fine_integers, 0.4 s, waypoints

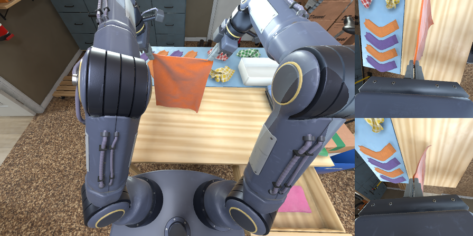R 563 -120 1182, 26 34 -90, -96 5 -26, 2. L 562 125 1181, 26 -20 -94, -96 -3 -26, 3. Base. Camera 43 2 1527, 54 2 -84, 3 -100 0
56295,-12029,118171,-19046,19192,801,248,56177,12513,118136,-21647,21572,-5195,269,0,0,0

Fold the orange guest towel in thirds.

56271,-12002,118157,-19052,19185,799,0,56173,12499,118102,-21642,21583,-5236,24,3,57,5
